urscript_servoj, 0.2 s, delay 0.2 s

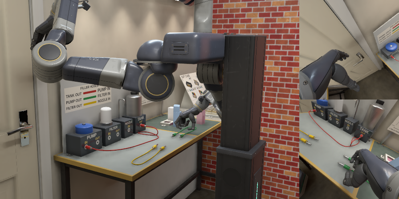R joints 85 50 -44 51 74 -92 -59, 367 -552 38, -7 34 -94, 97 24 1, 19, tips 16 23 106, 17 71 108, 6 44 74, -10 41 66, -21 39 60. L joints 38 104 -43 82 70 -111 37, 521 203 478, 0 0 -100, -100 0 0, 96, tips 15 12 123, 21 -106 124, 4 -106 125, -13 -107 122, -28 -104 102. Torso joints 629. Base. Camera -429 1026 534, 54 -82 -18, -84 -55 1
servoj([1.4917, 0.8658, -0.7672, 0.8941, 1.2925, -1.5972, -1.0276]) # right
rq_move(205) # right
set_thumb([0.016, 0.023, 0.106]) # right
set_index([0.017, 0.071, 0.108]) # right
set_middle([0.006, 0.044, 0.074]) # right
set_ring([-0.010, 0.041, 0.066]) # right
set_little([-0.021, 0.039, 0.060]) # right
servoj([0.6581, 1.8150, -0.7505, 1.4322, 1.2191, -1.9372, 0.6428]) # left
rq_move(0) # left
set_thumb([0.015, 0.012, 0.123]) # left
set_index([0.021, -0.106, 0.124]) # left
set_middle([0.004, -0.106, 0.125]) # left
set_ring([-0.013, -0.107, 0.122]) # left
set_little([-0.028, -0.104, 0.102]) # left
set_torso([0.629])
set_base([0.000, 0.000, 0.0000])

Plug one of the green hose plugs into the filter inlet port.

servoj([1.4950, 0.8705, -0.7912, 0.8614, 1.3047, -1.5707, -1.0551]) # right
set_index([0.017, 0.071, 0.107]) # right
set_ring([-0.010, 0.040, 0.065]) # right
set_little([-0.021, 0.040, 0.059]) # right
servoj([0.6581, 1.8143, -0.7513, 1.4334, 1.2189, -1.9373, 0.6434]) # left
set_base([0.000, 0.000, 0.0004])
